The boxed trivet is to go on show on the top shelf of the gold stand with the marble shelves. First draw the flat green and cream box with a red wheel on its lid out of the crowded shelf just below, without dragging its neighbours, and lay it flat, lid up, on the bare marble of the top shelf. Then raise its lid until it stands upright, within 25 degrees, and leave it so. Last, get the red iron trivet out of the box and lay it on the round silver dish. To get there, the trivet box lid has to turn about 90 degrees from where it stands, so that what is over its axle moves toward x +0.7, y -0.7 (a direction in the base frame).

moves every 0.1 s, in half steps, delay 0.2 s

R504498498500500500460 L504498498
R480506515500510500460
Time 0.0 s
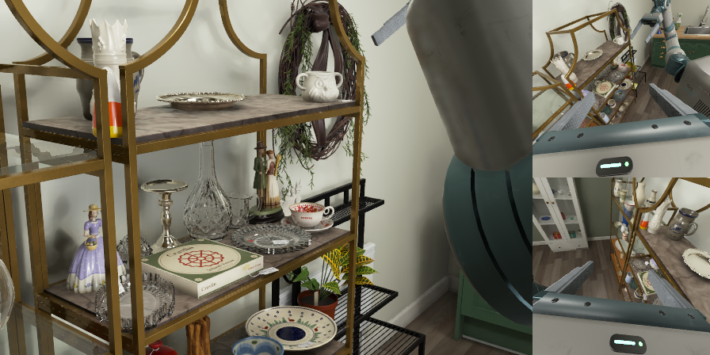C513 R563504545428554456449501586128e652538596 L524481420501548588600505496128e538521318

R443520542500524502460
R410532566499538504460
R395538578499544504460
R391540582501546504460
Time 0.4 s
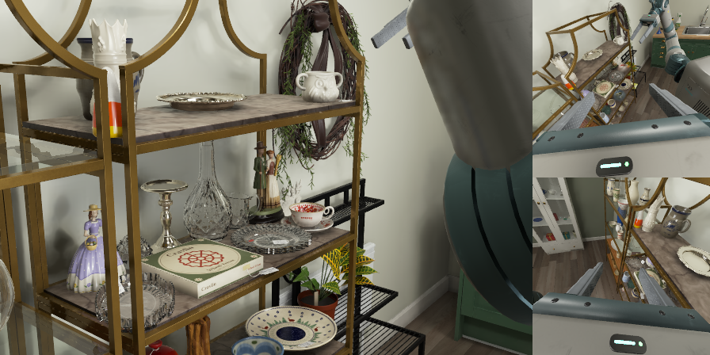C513 R555507551423553464459501591053e653538596 L525481420501548588600505496128e538521318

R392540584501546504460e491478505 Le500500500
R394540584501546504484e481472508
R393538582501546506500e469470512
R393538582503546506500e458464515
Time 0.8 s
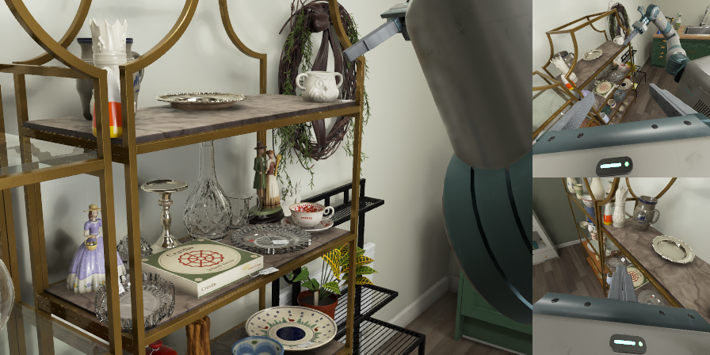C513 R535514565416552486484501599000e652534596 L524481420501548588600505497128e538521318

R395536582503546506500e442466519
R396536584502546504500e422470524
R396534584502546504500
R394532584502546504500
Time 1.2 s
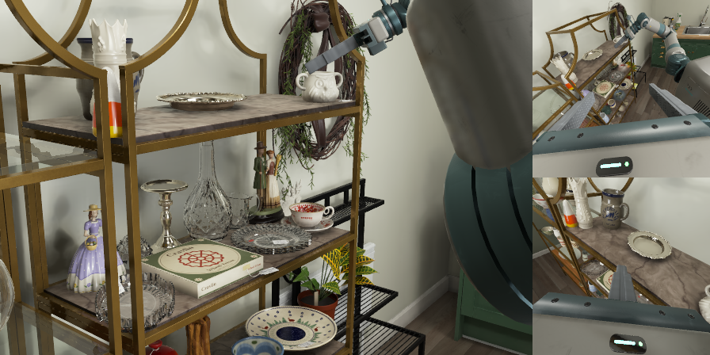C513 R516521580414551509511501599000e643529599 L524481420501548588600505497128e538521318

R396528584502546504500
R396524584500544502500
R395516582500542502500
R395508582500540498500
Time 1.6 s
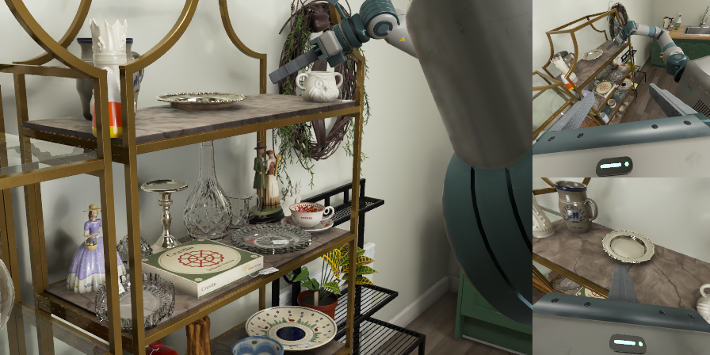C513 R498527595419550531536500593000e625526603 L524481420501548588600505497128e538521318

R395502582499536496500
R397498580497528492500
R401498575495520491500
R408504570495512491500
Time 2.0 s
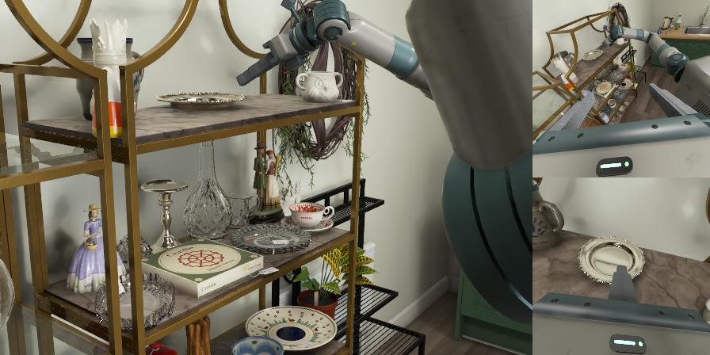C513 R479528609429552546555500584000e600528604 L524481420501548588600505497128e538521318

R415514563495506493500
R436514548
R465508527
hold
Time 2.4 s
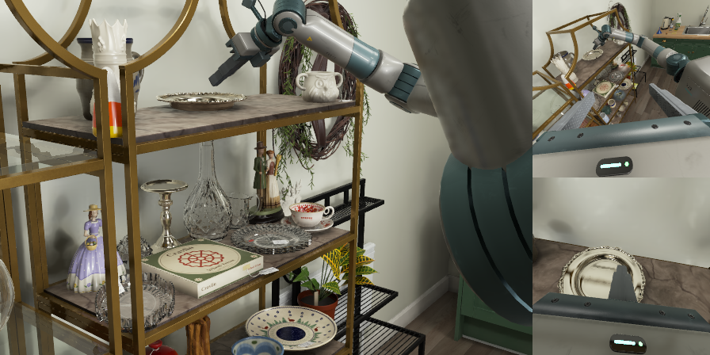C513 R463530621434558548559500581000e582531600 L524481420501548588600505497128e538521318

hold
hold
hold
R500498498
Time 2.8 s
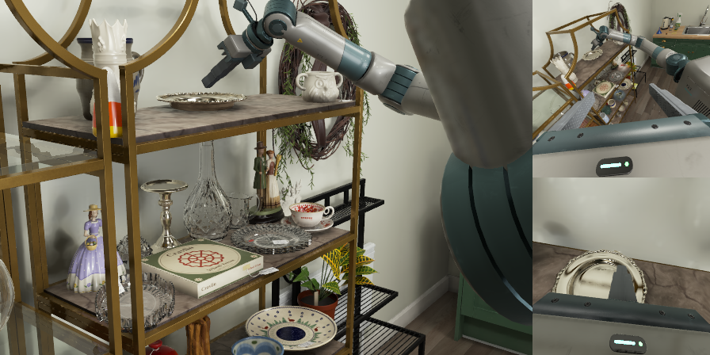C513 R462531622434557548559500581000e581532600 L525481420501548588600505497128e538521318

R500504498
R504522499
R508542503
R511548511
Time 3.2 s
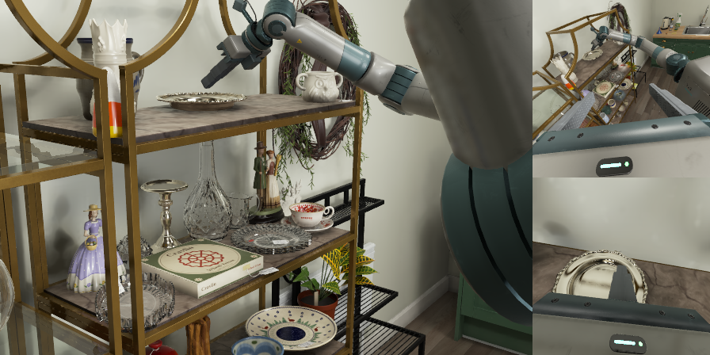C513 R461532622434557548559500581000e581532600 L524481420501548588600505497128e538521318

R514542518
R520526528
R525512537
R527502541
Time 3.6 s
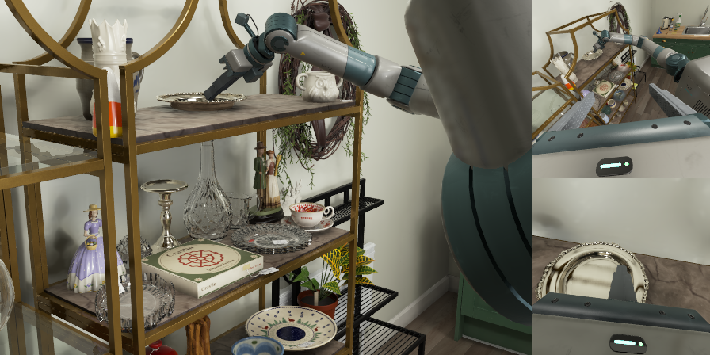C513 R463540625434557548559500581000e587532602 L525481420501548588600505496128e538521318

R530498543
R527500541
R525500537
R518500530
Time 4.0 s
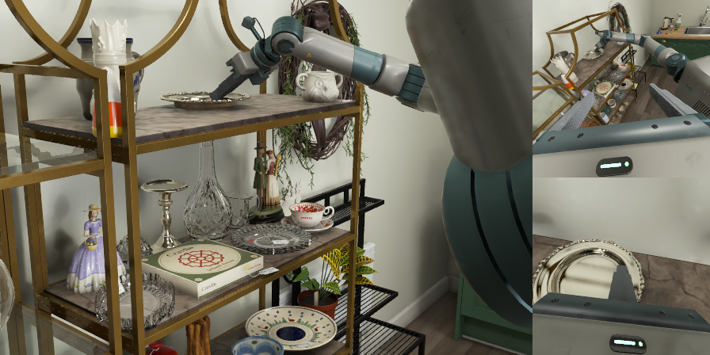C513 R467540632433557548558500581000e592530603 L524481419501548588600505497128e538521318

R512498519
R502488498
R499474480
R519450459502500502500
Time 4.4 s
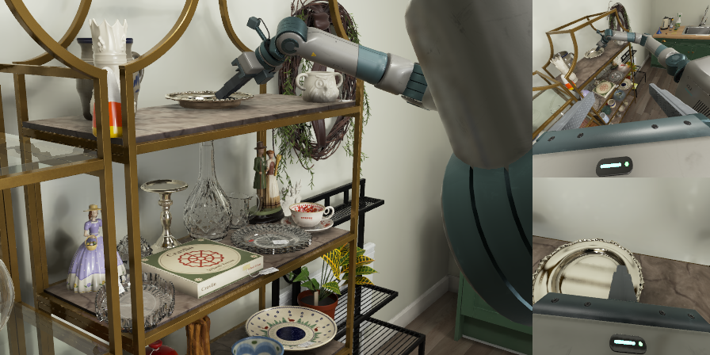C513 R468540635434557548559500581000e594530603 L524481420501548588600505496128e538521318

R550434445504500503500
R584436433507500507500e566488510
R605450422507500509500 L507498495
R615466419507500511500
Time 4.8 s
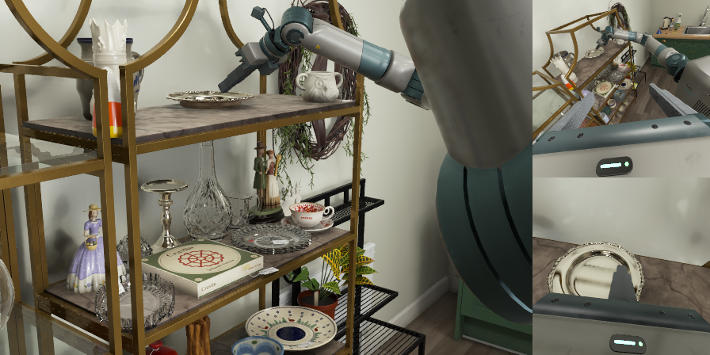C513 R475531627433555549559500581000e598528604 L524482420501548588600505496128e538521318

R607474424505500509500
R572484449
R535492471 L500500498
R507500491500498500500
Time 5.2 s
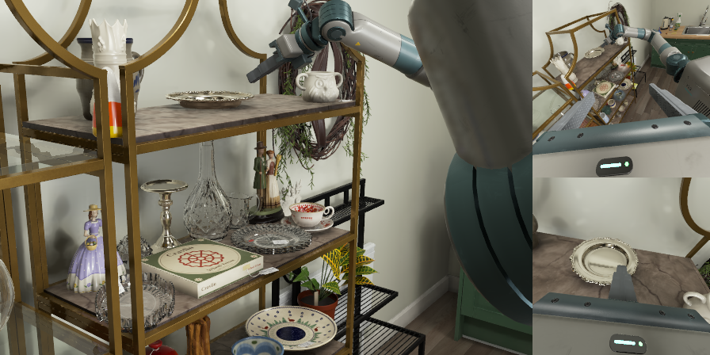C513 R493526614429548552559500581000e615526604 L525481420501548588600505496128e538521318

hold
hold
R506496497
hold
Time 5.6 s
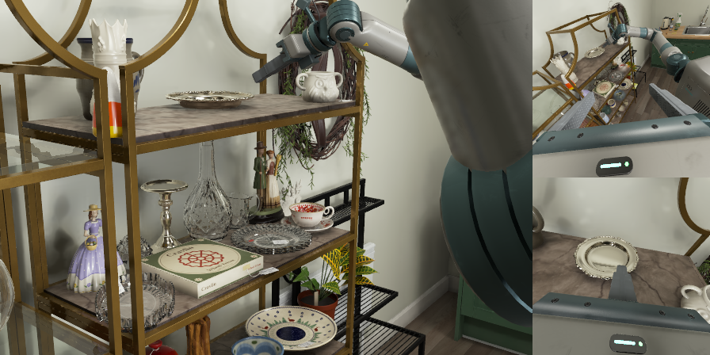C513 R493527614429549551558500581000e616526604 L524482420501548588600505496128e538521318

hold
R503496496
R505494495
R507492495
hold
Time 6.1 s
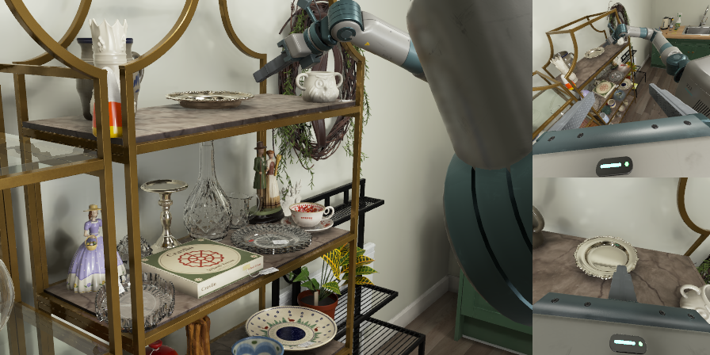C513 R493526614429549551558500581000e616526604 L525481420501548588600505497128e538521318

hold
hold
hold
R502498498
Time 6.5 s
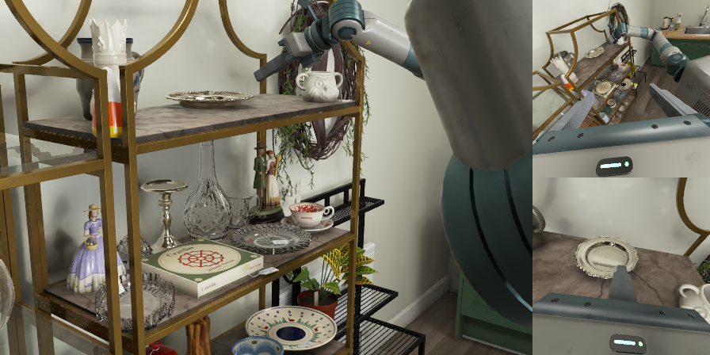C513 R494526614429549551558500581000e616525604 L524482420501548588600505497128e538521318

hold
Re498488498
Re502482498
Re506476497
Re506476497
Re508474497
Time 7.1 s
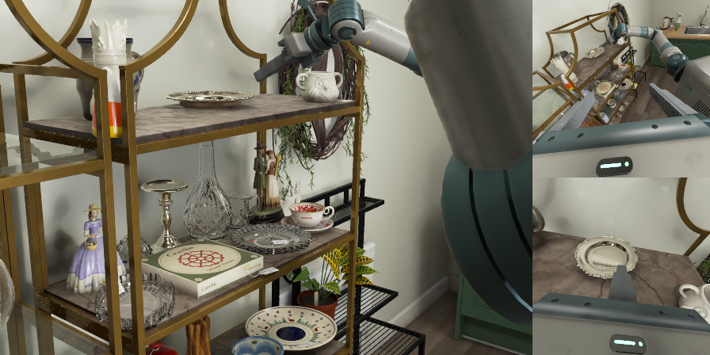C513 R494526614429549551559500581000e617523604 L524482420501548588600505496128e538521318

Re505472495
R514498482494496501540e527462493
R536500453484488502540e555460487
R559498424474478501540
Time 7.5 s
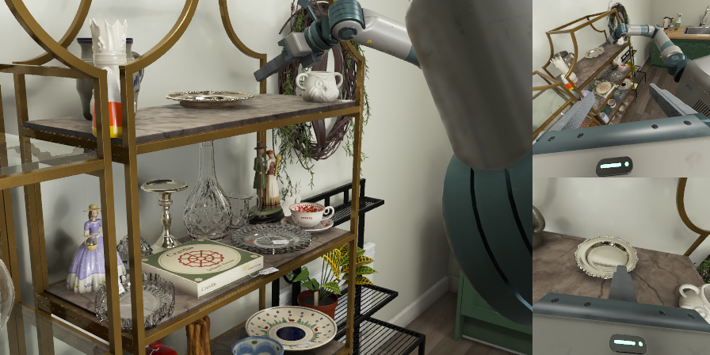C513 R494526613429549551558501581000e620518603 L524482420501548588600505497128e538521318

R577498406468472502540
R584500401464470499540
R584506401463470497540
R584512403463470493540
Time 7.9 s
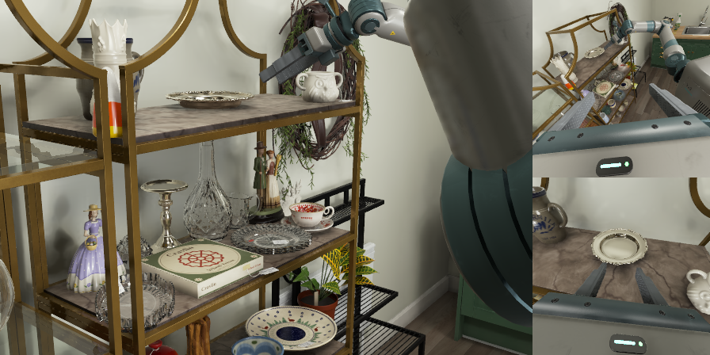C513 R505526599423555532546515587080e636513599 L525481420501548588600505496128e538521318

R585518407465470490520
R586528413466470488500e564528480
R582538417466468486500e555542485
R573558426466468486500
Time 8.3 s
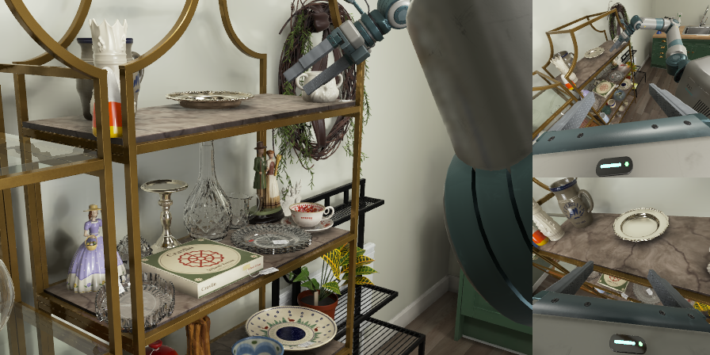C513 R519530584423563506532532589128e650515595 L524482420501548588600505496128e538521318

R562578436466468486500
R548600446466472490500
R530616452467476492500
R513624460467482496500e512566498
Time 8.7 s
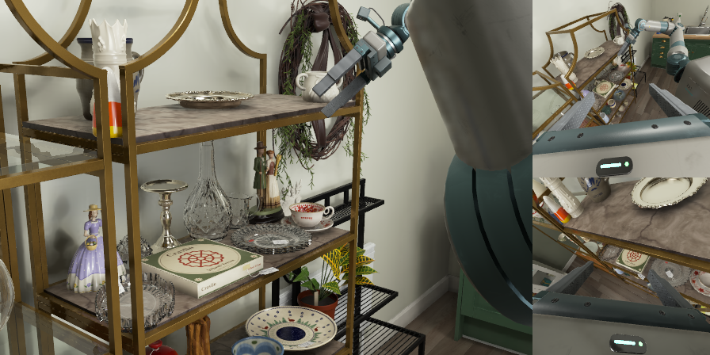C513 R531545571429567476518549585128e659524593 L525482420501548588600505496128e538521318

R499628464467488498500e502562500 Le500500500
R490626465470496500500e496556502 Le500498500
R482626466470502500500e492548503
R475622465472508500500e487544506
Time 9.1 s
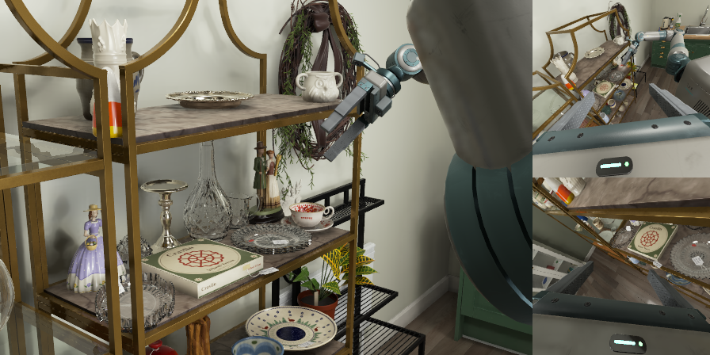C513 R531565566432562460513564576128e661536592 L524482420501548588600505496128e538521318

R469622464472514502500e479542507
R461620463472520502500e473536511
R455618461470524502500e462534515
R451614462472528502500e450524520
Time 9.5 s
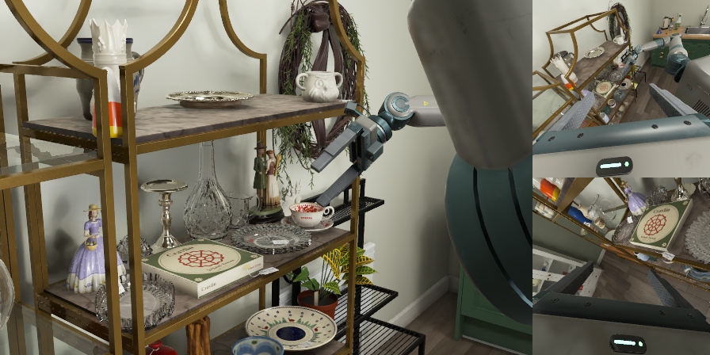C513 R524589559428552454518578560128e658544593 L524482420501548588600505497128e538521318

R447606464472534504500e435508526
R447596466476536505500
R450582472478536505500
R455570476480534504500e349430547
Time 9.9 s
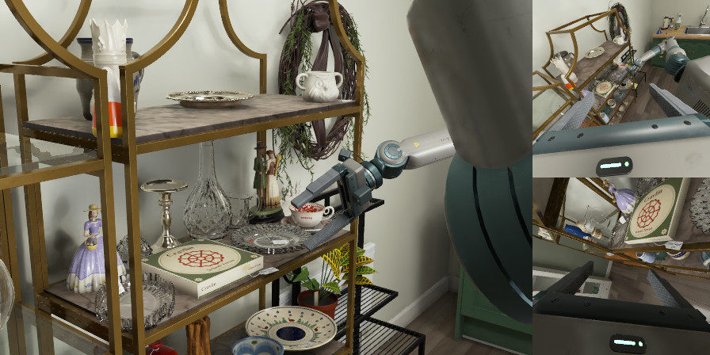C513 R514608553418543461526587542128e648547597 L524482420501548588600505497128e538521318

R453566480482536504500e324442540
R452564484484540504500e308464528
R452562488484544504500e308494512
R455556492486544504500
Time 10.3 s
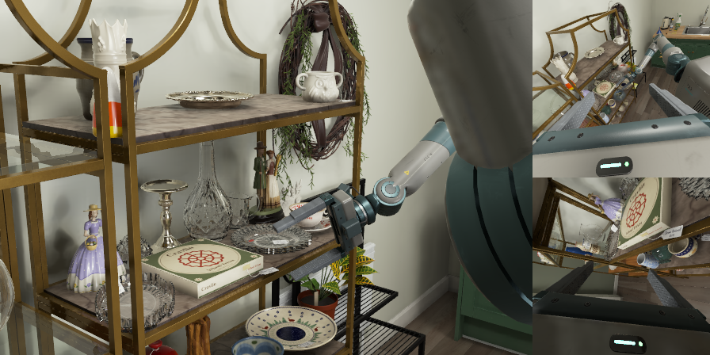C513 R506618550411537473530591527128e620538604 L524482420501548588600505497128e538521318

R457546495488546503500
R460538499490546503500e356544474
R464530503490546501500e379550471
R467528508490546501500e399556468
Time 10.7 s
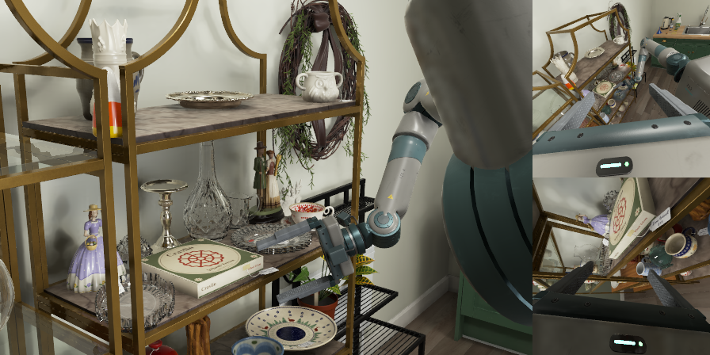C513 R498627548406534493533594511128e591541602 L524482420501548588600505497128e538521318

R467524512492548501500e409560465
R468522520492546501500e423558463
R470518530494546501500
R467516540494542501500
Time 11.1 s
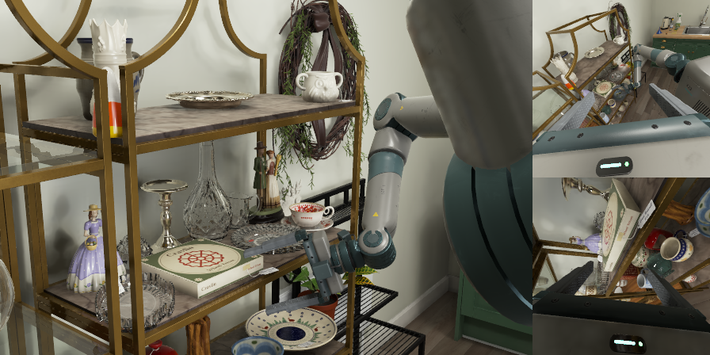C513 R492633551408534520534594495128e575551597 L524482420501548588600505497128e538521318

R452514552496530501500
R435514561
R424514568
R420514569
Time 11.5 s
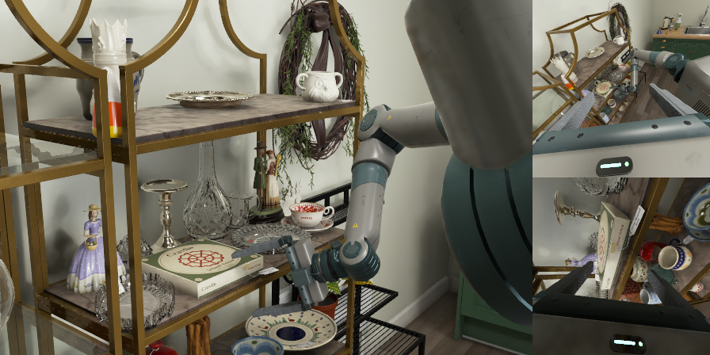C513 R484636559413535534532594487128e568555593 L524482420501548588600505497128e538521318

R420514569
R423514564
R447508545e483500492
Re485496494
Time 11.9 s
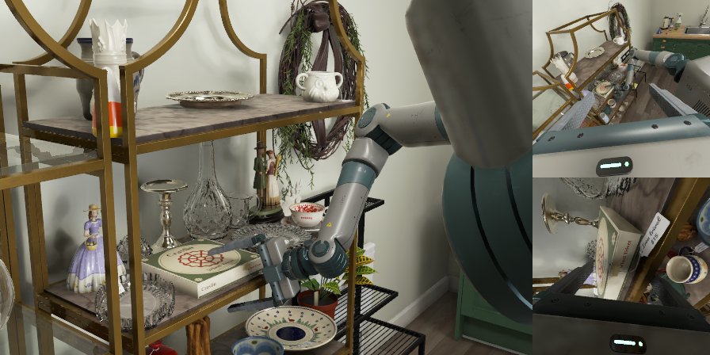C513 R468639572413535534532594487128e567554593 L524482420501548588600505497128e538521318

hold
hold
hold
L504498498
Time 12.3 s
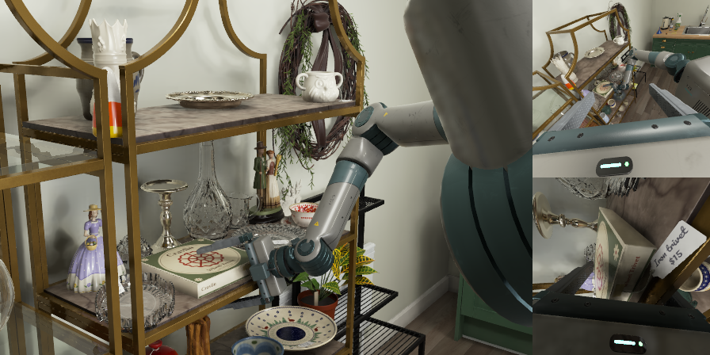C513 R466640574413535534532594487128e566554592 L525482420501548588600505496128e538521318

hold
R500498500
R498500500
hold
hold
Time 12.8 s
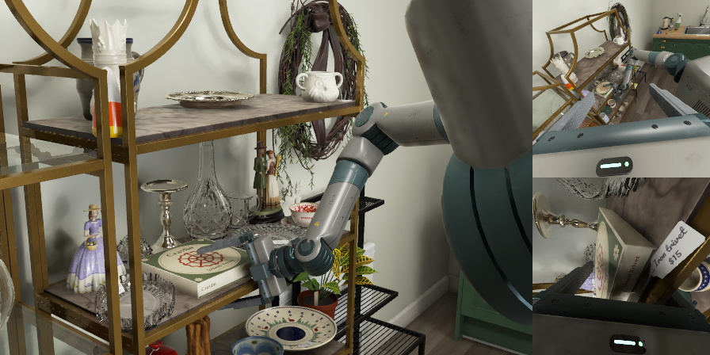C513 R466640574413535534532594487128e566554592 L524482420501548588600505497128e538521318

hold
R503522496500502500500
R505546495
R505554495
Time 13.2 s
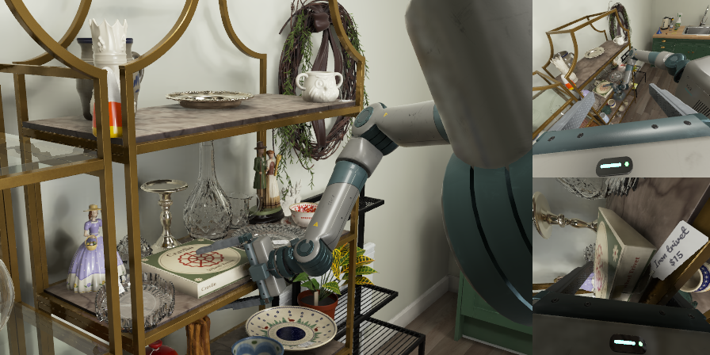C513 R466641574413535534532594487128e565554592 L524481420501548588600505496128e538520318

R506548497
R513548492
R521548487497500488500
R531546478
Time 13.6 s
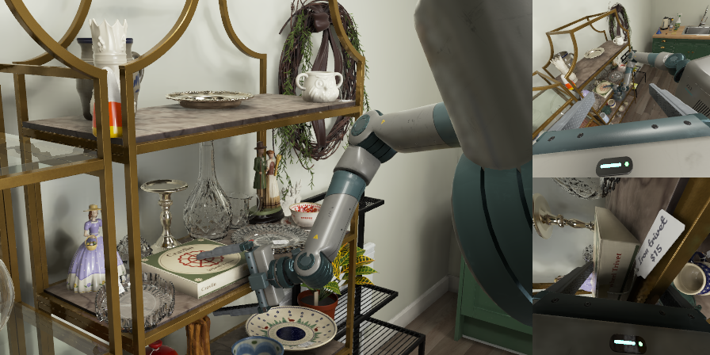C513 R465643574411529536526596489128e562559589 L525481419501548588600505497128e538521318

R546546468
R563546454
R577548442
R584548435 L506496499
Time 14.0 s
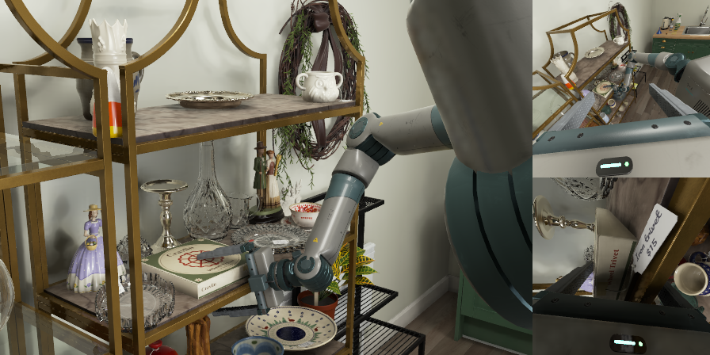C513 R466643573412528538525596488128e562560589 L524482420501548588600505497128e538521318

R489498511500500500500 L504498499
L500500500
R451496544 L493502505
L493500507
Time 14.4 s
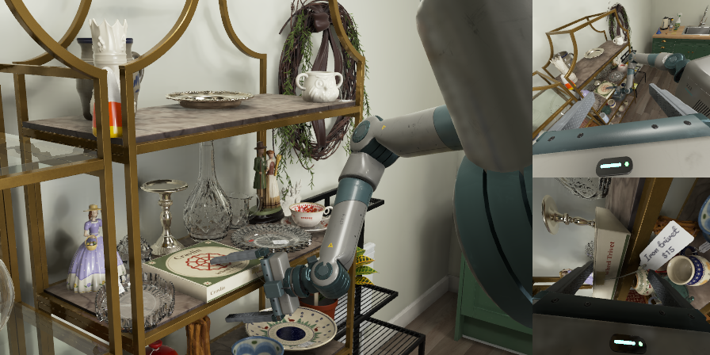C513 R469643571411525538523597490128e563562588 L526482418501548588600505497128e538521318

L502498502
hold
L508498497
L506498497
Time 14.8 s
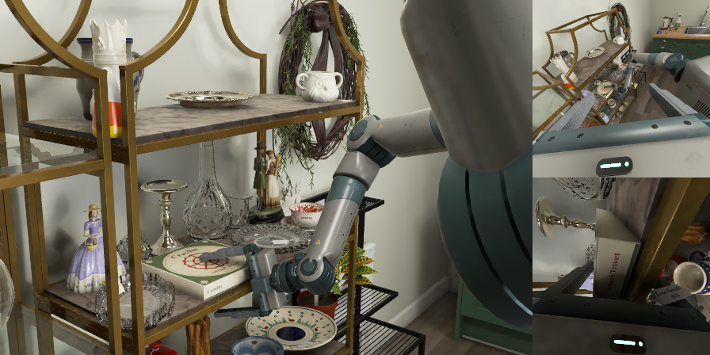C513 R466643573411527538525596489128e563560589 L524482420501548588600505496128e538521318

hold
hold
hold
hold
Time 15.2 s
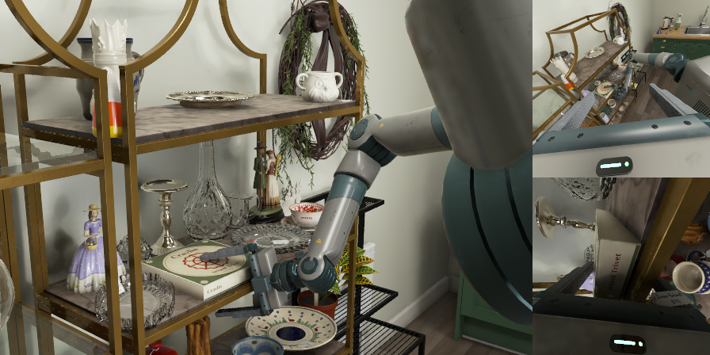C513 R467643573412528538525596488128e563560589 L524482420501548588600505496128e538521318

hold
hold
hold
R513510494497496490500
R525522489494494483500
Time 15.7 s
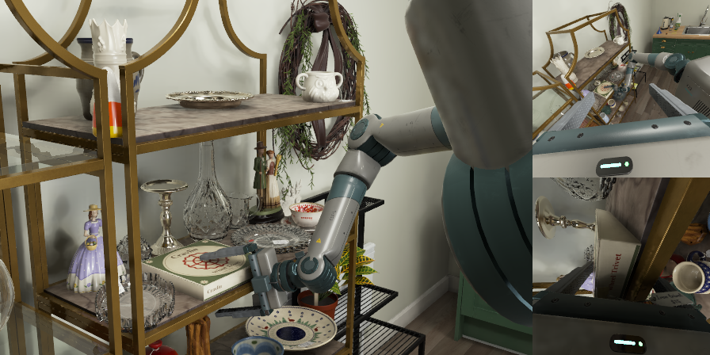C513 R467643573412528538525596488128e563560589 L524482420501548588600505496128e538521318

R534530482494494483500e505488505 L504500498
R541538475
R552540463
R559540454
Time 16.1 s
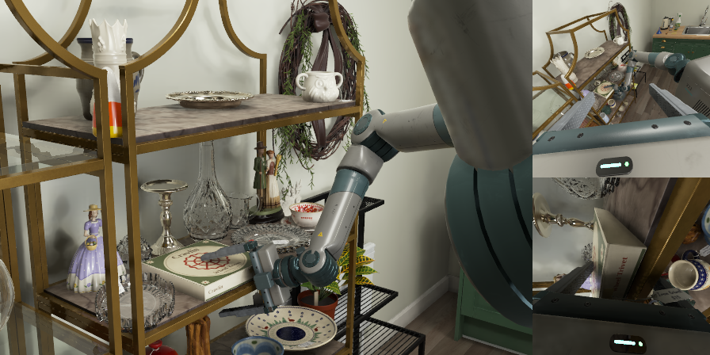C513 R469643572412532535529595487128e564558591 L525482419501548588600505497128e538521318

R566538449
R568538447
R562538452
R553536459
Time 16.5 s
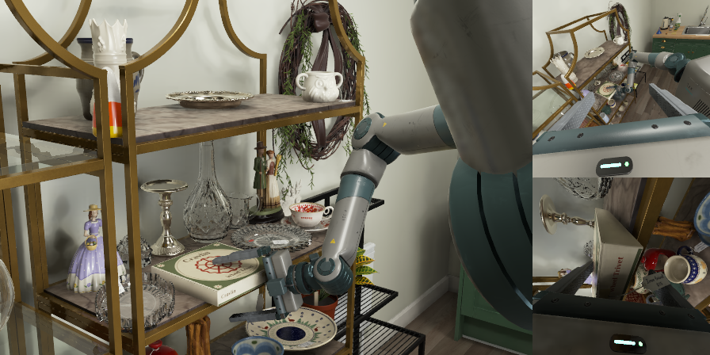C513 R478643564411529536527596488128e565560590 L525482419501548588600505496128e538521318

R541528471
R531518478
R522500485499496492500
R517484490502496502500
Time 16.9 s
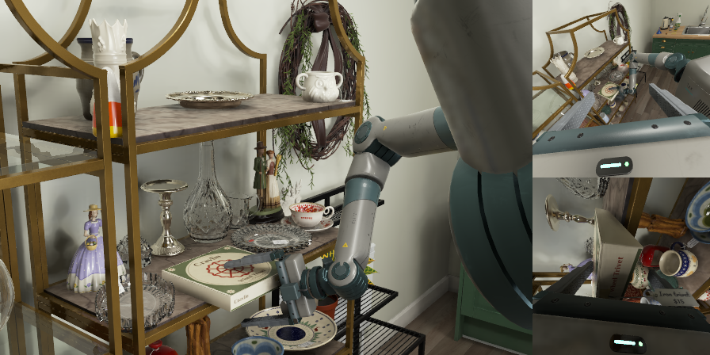C513 R483643561412530536528595488128e565561590 L525482419501548588600505497128e538521318

R519470494506492513500e509496505
R526460499507486523500e515494508
R534460500507482527500
R538462501508480529500
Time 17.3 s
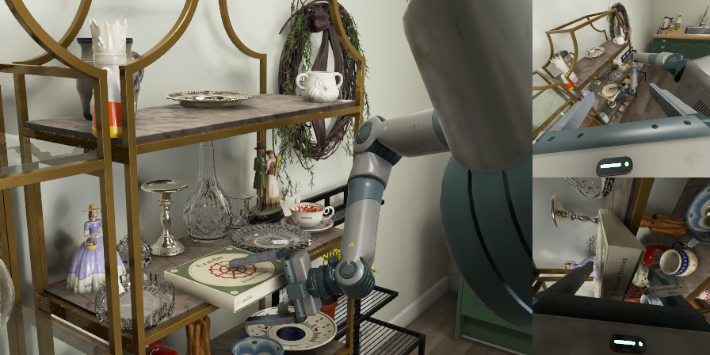C513 R486639560408522532521598492128e567561591 L524482420501548588600505496128e538521318

R538462499510480529500
R536466499509482527500
R526476499506488519500
R514486498
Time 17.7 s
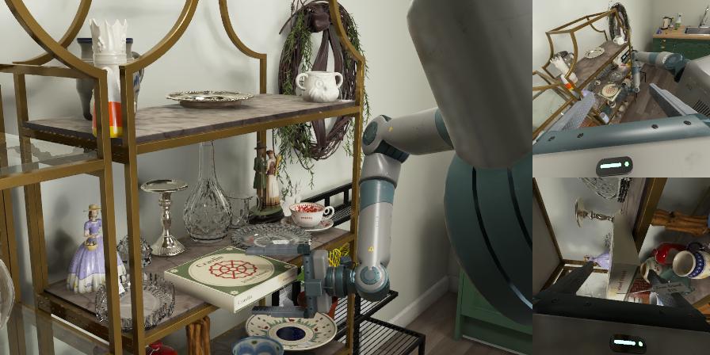C513 R492633560402505521505600499128e572561593 L524482420501548588600505497128e538521318

R506494497501498504500
R502496498
hold
R502498498500500500460
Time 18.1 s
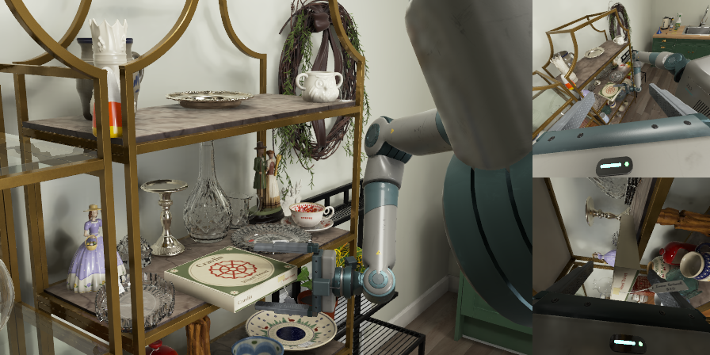C513 R493632560402502520502600499128e573561593 L524482420501548588600505496128e538521318

R509498495500500500460
R519498488500498500460
R521498487500498500460
R513498492500498500460
